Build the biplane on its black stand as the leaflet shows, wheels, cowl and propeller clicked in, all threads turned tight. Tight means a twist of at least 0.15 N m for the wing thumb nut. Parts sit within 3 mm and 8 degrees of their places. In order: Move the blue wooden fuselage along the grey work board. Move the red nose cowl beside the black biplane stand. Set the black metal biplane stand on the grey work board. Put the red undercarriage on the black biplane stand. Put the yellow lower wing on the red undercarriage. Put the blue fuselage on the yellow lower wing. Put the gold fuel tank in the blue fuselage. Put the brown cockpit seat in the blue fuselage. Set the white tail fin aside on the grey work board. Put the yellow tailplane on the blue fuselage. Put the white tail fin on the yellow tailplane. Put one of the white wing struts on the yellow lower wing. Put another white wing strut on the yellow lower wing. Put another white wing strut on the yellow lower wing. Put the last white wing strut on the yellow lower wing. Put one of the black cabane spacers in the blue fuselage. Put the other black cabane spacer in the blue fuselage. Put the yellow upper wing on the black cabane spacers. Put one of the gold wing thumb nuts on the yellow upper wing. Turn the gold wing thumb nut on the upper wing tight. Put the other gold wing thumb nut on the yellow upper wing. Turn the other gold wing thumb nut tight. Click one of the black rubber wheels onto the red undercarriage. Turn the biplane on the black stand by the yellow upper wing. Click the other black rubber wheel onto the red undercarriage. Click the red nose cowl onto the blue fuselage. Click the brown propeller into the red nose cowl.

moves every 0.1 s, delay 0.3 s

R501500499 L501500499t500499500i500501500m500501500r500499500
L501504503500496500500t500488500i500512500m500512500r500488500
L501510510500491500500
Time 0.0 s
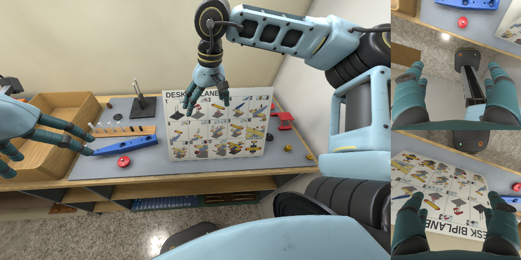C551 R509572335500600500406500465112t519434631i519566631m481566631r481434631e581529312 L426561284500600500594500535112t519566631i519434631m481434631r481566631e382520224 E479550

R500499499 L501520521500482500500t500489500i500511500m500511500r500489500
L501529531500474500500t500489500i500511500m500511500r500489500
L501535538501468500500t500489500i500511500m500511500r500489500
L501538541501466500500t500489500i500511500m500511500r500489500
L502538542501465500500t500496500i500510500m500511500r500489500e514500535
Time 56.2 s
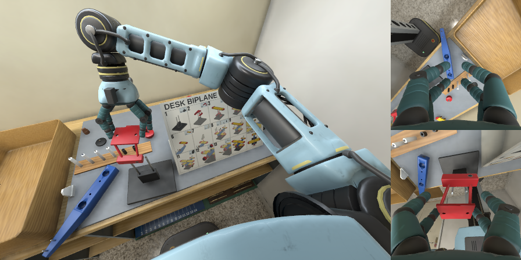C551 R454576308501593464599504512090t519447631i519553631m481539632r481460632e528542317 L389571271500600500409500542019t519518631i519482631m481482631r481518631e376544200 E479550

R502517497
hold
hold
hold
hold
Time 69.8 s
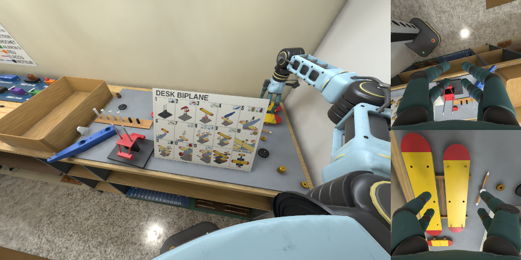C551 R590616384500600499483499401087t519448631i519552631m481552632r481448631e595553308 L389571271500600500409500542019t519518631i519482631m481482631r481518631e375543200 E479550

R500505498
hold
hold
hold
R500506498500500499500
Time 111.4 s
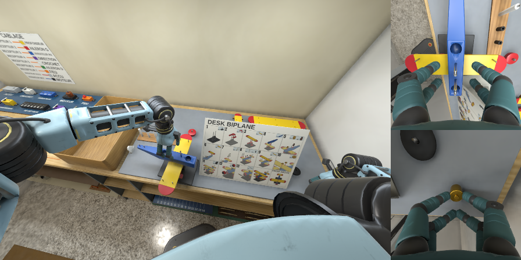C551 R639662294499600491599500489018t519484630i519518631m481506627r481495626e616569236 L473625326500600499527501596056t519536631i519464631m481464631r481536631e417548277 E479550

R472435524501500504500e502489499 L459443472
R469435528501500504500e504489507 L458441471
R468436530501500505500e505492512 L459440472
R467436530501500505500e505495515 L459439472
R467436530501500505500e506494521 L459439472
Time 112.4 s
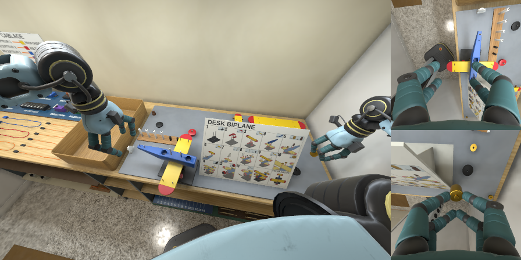C551 R617610316488599495599511488018t519484630i519518631m481506627r481495626e620560242 L440578305501600500527499596056t519536631i519464631m481464631r481536631e388527248 E479550

R456443527501494503500e502481540 L438487458
R447453524502488501500 L436500456
R437472516501479497500 L435508455
R431490509501473495500 L436511456
R429502504500468493500 L442510460500500501500
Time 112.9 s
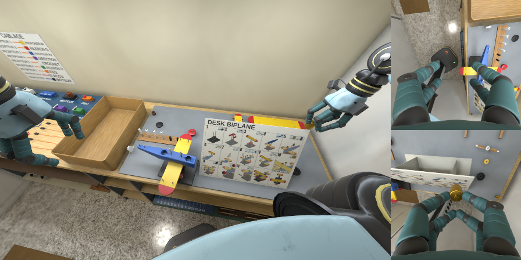C551 R600585328483598495599516494018t519484630i519518631m481506627r481495626e621551258 L416566289501600500527499596056t519536631i519464631m481464631r481536631e377531225 E479550

R430508501499467493500 L450508465
R431509500498467493500 L462506473
R431511500497467493500 L473505480
R431511501496466494500 L485503489
R431511501495466494500e458500560
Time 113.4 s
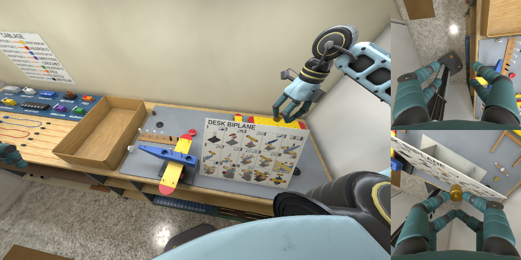C550 R570584332498599490592506539018t519484630i519518631m481506627r481495626e617549279 L393570273501600501527499596056t519536631i519464631m481464631r481536631e375543204 E479550

R431510501494467494500i500474488e452498558
R431510500493467495500e443493555
R431510499492467495500e438489549
R431510499491467495500e432481542
R431510500490468496500e427475534
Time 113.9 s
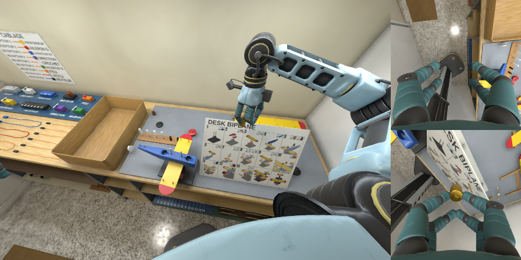C551 R543588332513598485566503575018t519484630i519518631m481506627r481495626e604549300 L389571271500600500527500596056t519536631i519464631m481464631r481536631e375545201 E479550

R433511500489468497500e424473525
R439515498491468500500e430478516
R447522494493468503500e444489509
R461530489498469509500
R475537485503470514500
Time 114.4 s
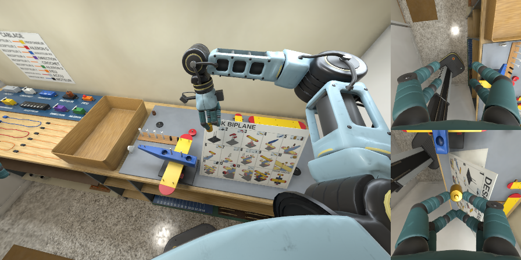C551 R511594332530593480517516597018t519484630i519518631m481506627r481495626e568539320 L389571270500600500527500596056t519536631i519464631m481464631r481536631e375545201 E479550

R487543482506471518500
R492545481508472518500
R494545482508475516500e517524500 L502499499
R494543485507479513500e512523500
R496537490505487509500
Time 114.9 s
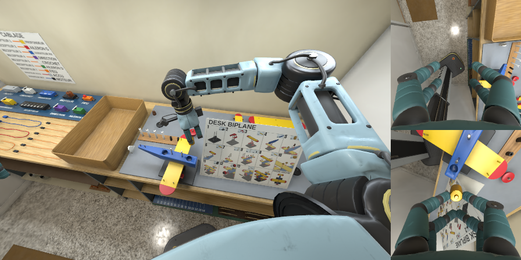C551 R499608328522597493474513596018t519484630i519518631m481506627r481495626e562541321 L389571270500600500527500596056t519536631i519464631m481464631r481536631e376545201 E479550

R499528495
R501517498501498502500
hold
hold
hold
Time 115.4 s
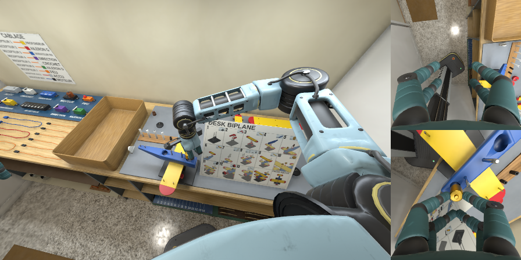C551 R496626323508600505452500587018t519484630i519518631m481506627r481495626e566551321 L389572270500600500527500596056t519536631i519464631m481464631r481536631e375545200 E479550

hold
hold
hold
R503500500 L503499500
L504499500
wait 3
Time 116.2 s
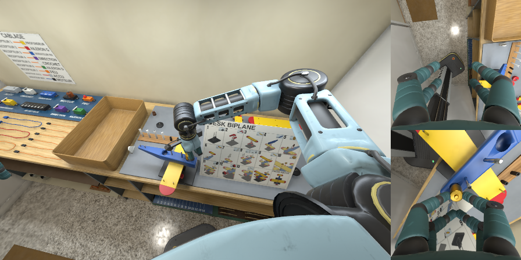C551 R497627323508600505451499587018t519484630i519518631m481506627r481495626e567552321 L389572270500600500527500596056t519536631i519464631m481464631r481536631e375545201 E479550

hold
R501500499
R501502498501500500500
R501504497
R501506497501500500500
R502506498501500500500
R502506499
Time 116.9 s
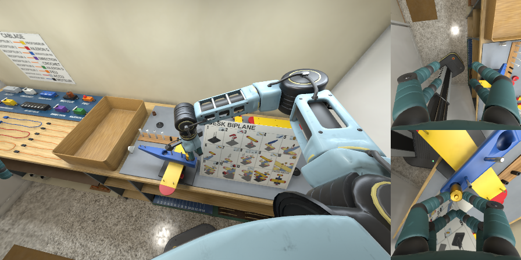C551 R497628323508600505451499587018t519484630i519518631m481506627r481495626e566552321 L389572271500600500527500596056t519536631i519464631m481464631r481536631e375545201 E479550

R501506499
R501506499
R501506499
R501506499
R501506499
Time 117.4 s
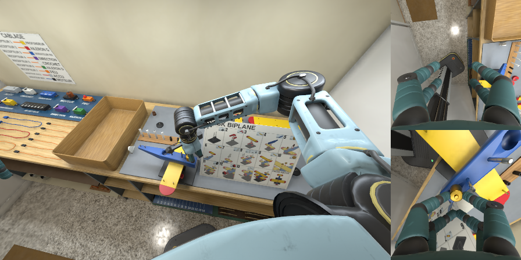C551 R497630323508599506451498587018t519484630i519518631m481506627r481495626e566553321 L389572271500600500527500596056t519536631i519464631m481464631r481536631e375545201 E479550

R501504499
hold
hold
hold
R502500499t500509497i500483494m500493497r500507497
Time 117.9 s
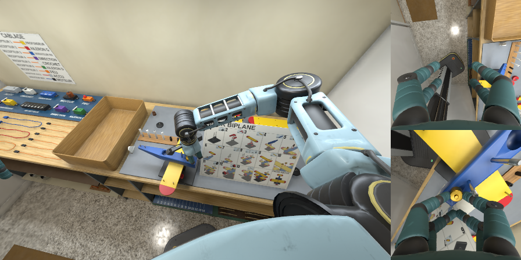C551 R497633323508599506451498587018t519484630i519518631m481506627r481495626e565554321 L389572271500600500527500596056t519536631i519464631m481464631r481536631e375545201 E479550

Rt500502499i500497499m500499499r500501499
Rt500498500i500502500m500502500r500498500
Rt500496500i500504500m500504500r500496500
Rt500492500i500507500m500510501r500489501
Rt500490500i500510500m500515503r500484503
Rt500493500i500505500m500515503r500484503
Rm500511503r500488503
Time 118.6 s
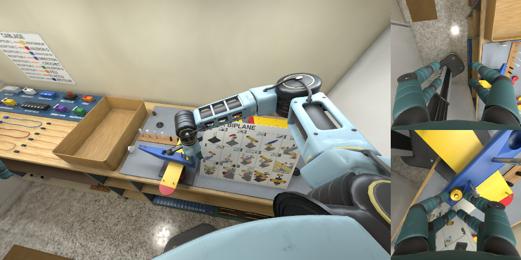C551 R497633323508599506451498587028t519479631i519523631m481511627r481490627e565554321 L389572271500600500527500596056t519536631i519464631m481464631r481536631e375545201 E479550

Rm500507502
Rm500504501r500496501
hold
Rr500498500
hold
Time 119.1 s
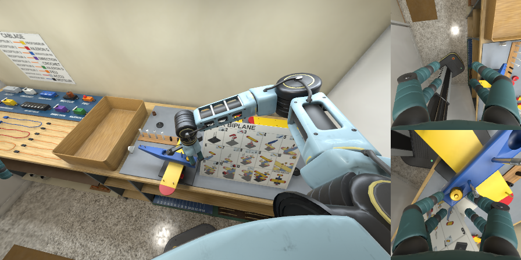C551 R497633323508599506451498587040t519472631i519528631m481527631r481474631e565554321 L389572271500600500527500596056t519536631i519464631m481464631r481536631e375545201 E479550

hold
R501486500
R501471500
R501456499
R501450499
R501456499
R501467499
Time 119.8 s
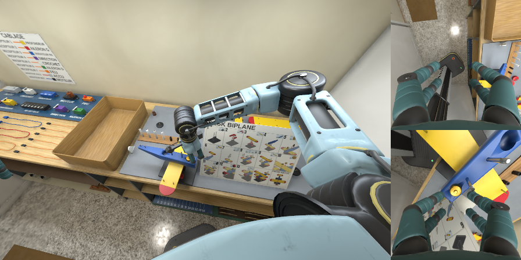C551 R497627323508599507451498587040t519472631i519528631m481527631r481472631e566553321 L389572271500600500527500596056t519536631i519464631m481464631r481536631e375545200 E479550

R501481499
hold
hold
hold
B500500501
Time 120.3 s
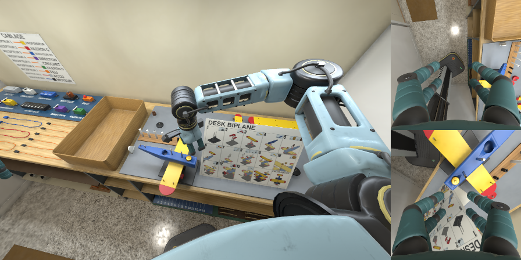C551 R497612323508599506451498587040t519472631i519528631m481527631r481472631e568546321 L389572271500600500527500596056t519536631i519464631m481464631r481536631e375545201 E479550

B500500508
B500500522
B500500539
B500500552
B500500562
B500500568
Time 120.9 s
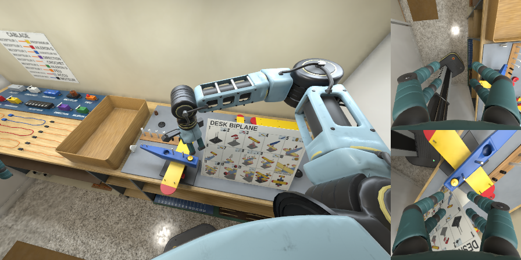C551 R497612322508600506451498587040t519472631i519528631m481527631r481472631e566545322 L389572271500600500527500596056t519536631i519464631m481464631r481536631e375545198 E479550

R501499499 B500500569
B500500566
B500500560
B500500550
B500500536
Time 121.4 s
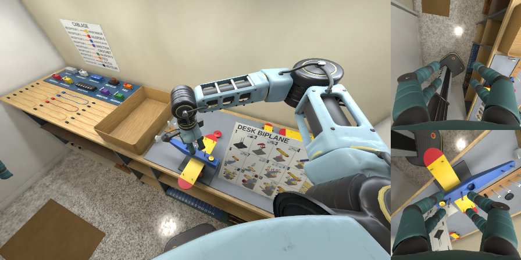C551 R497612323508599506451498587040t519472631i519528631m481527631r481472631e566545322 L389572271500600500527500596056t519536631i519464631m481464631r481536631e376545197 E479550

B500500520
B501500510
B504500513
B509501527
B514502544
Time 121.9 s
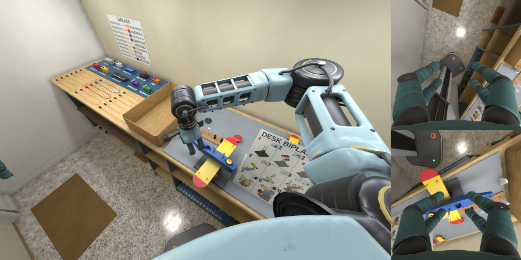C550 R497612323508599506451498587040t519472631i519528631m481527631r481472631e568546321 L389572271500600500527500596056t519536631i519464631m481464631r481536631e376545201 E479550

B518503556
B521503564
B523503569
B523503570
B521503566
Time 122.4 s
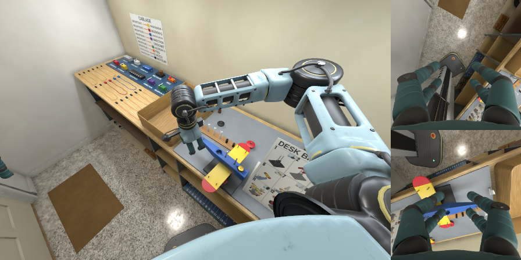C551 R496612323508600506451498587040t519472631i519528631m481527631r481472631e564546324 L389572271500600500527500596056t519536631i519464631m481464631r481536631e375545199 E479550

B518503559
B515502548
B511502534
B506501518
hold
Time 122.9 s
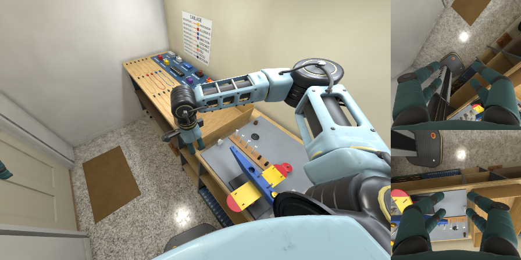C551 R497612322508599506451498587040t519472631i519528631m481527631r481472631e567545322 L389572270500600500528500596056t519536631i519464631m481464631r481536631e376545199 E479550

hold
hold
hold
hold
R512503507502499499500t500504500i500496500m500497500r500504500
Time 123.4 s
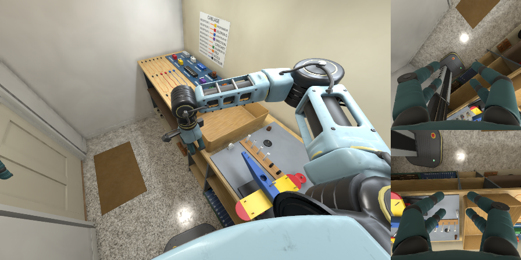C551 R497612322508599506451498587040t519472631i519528631m481527631r481472631e568545321 L389572270500600500528500596056t519536631i519464631m481464631r481536631e375545201 E479550

R526506514504498499500i500493499m500493499r500506499
R546510523507497498500i500497500m500497500r500503500
R560513530509495497500t500505499i500491498m500491498r500508498
R568516535510495496500t500499500i500500501m500500501r500499500
R569517537510495495500t500500501i500502501m500502501r500499501
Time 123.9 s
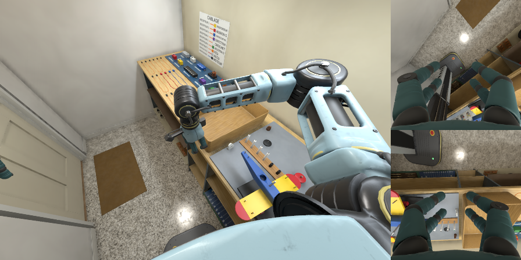C551 R502613326509599509450496587033t519475631i519524631m481524631r481476630e576546319 L389572271501600500527500596056t519536631i519464631m481464631r481536631e376545200 E479550

R569517538510495494500m500504501
R569517538510494494500i500502500
R569517538511494494500
R570517537511495494500
R570517537511495494500
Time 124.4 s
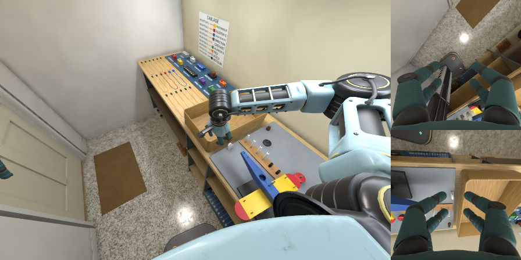C551 R527619340513597523444488582031t519476631i519523631m481523631r481476631e593549310 L389572271500600500527500596056t519536631i519464631m481464631r481536631e375545201 E479550

R570517537510495494500
R570516538511495494500
R570516538511495494500
R570517538511495493500
R570517538510495493500
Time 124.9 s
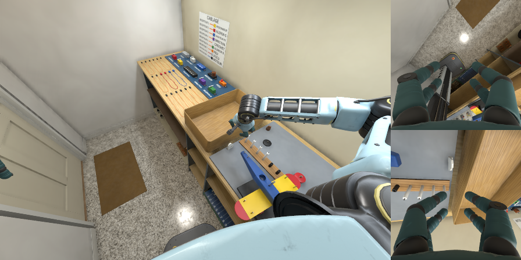C551 R561628359518590539435481574031t519476631i519524631m481524631r481476631e610553293 L389572271500600500527500596056t519536631i519464631m481464631r481536631e375545201 E479550

R570517538510495493500
R570516538511495493500
R569516537511496493500e496503508
R568517537510496493500e490504516
R561518533509496493500e486505520
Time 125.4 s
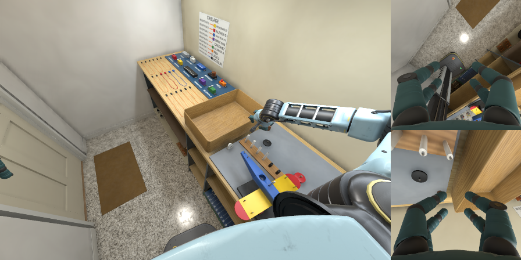C551 R591636376523581553428477566031t519476631i519524631m481524631r481476631e612555288 L389572271500600500527500596056t519536631i519464631m481464631r481536631e375545201 E479550

R550519528508496494500
R531520517
R515520508503499498500
R504514502
hold
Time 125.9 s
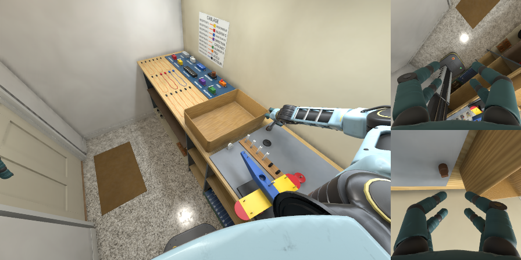C551 R618644391527571565422476558031t519476631i519524631m481524631r481476631e607558296 L389572271500600500527500596056t519536631i519464631m481464631r481536631e375545201 E479550

hold
hold
hold
hold
hold
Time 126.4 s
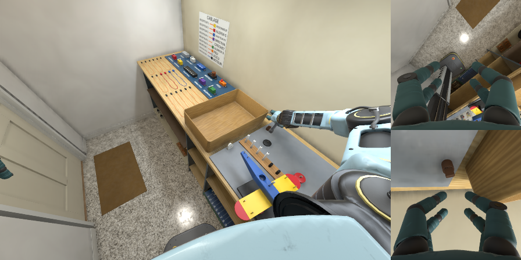C551 R621649392527570566422476558031t519476631i519524631m481524631r481476631e605560298 L389572271500600500527500596056t519536631i519464631m481464631r481536631e375545201 E479550

R499499499
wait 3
R499506496
R498513493
R498521493
R498524495
R499522497
R499517498
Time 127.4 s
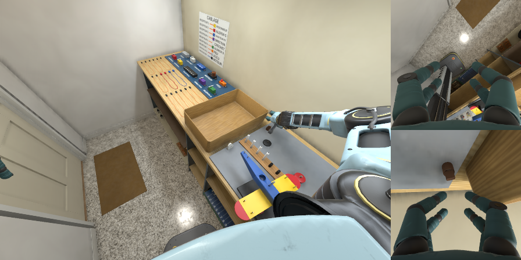C551 R620652391527570566422476558031t519476631i519524631m481524631r481476631e604562298 L389572271500600500527500596056t519536631i519464631m481464631r481536631e375545201 E479550

R500509498
R500503498
hold
hold
hold
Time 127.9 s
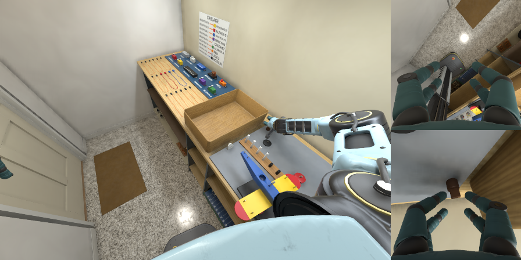C551 R620660391527570566422476558031t519476631i519524631m481524631r481476631e601566300 L389572271500600500527500596056t519536631i519464631m481464631r481536631e375545200 E479550

Rt500507500i500494500m500493500r500506500
Rt500513500i500488500m500487500r500512500
Ri500488500r500512500
Rt500506498i500492498m500491498r500509498
Rt500512494i500481492m500483492r500517492
Rt500518490i500471484m500476485r500524486
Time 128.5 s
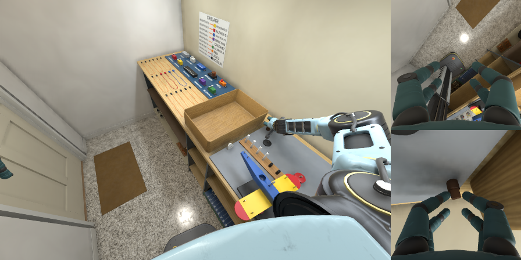C551 R620660390527570566422476558015t519485632i519517632m481515631r481485631e601567300 L389572271500600500527500596056t519536631i519464631m481464631r481536631e375545201 E479550

Rt500519490m500479487r500521487
Ri500471484r500518489
Ri500471483m500482489r500518489
hold
hold
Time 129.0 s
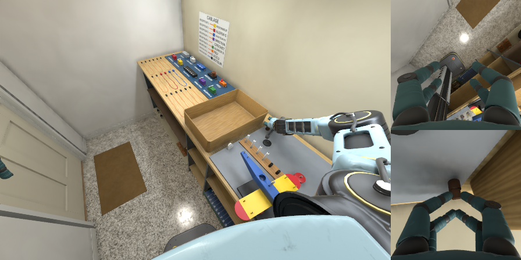C551 R620660390527570566422476558012t519487630i519515631m481505627r481495627e601567300 L389572271500600500527500596056t519536631i519464631m481464631r481536631e375545201 E479550

hold
hold
hold
R500486498500500501500
R498474495499502502500
R492466483496509506500
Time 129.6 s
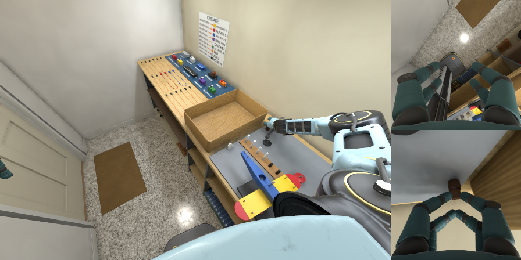C551 R620660390527570566422476558012t519487630i519515630m481505627r481495627e601567300 L389572271500600500527500596056t519536631i519464631m481464631r481536631e375545201 E479550

R484468469492517510500
R477473459490522513500
R474478455489525513500
R474481455488526512500
R475482456488527511500
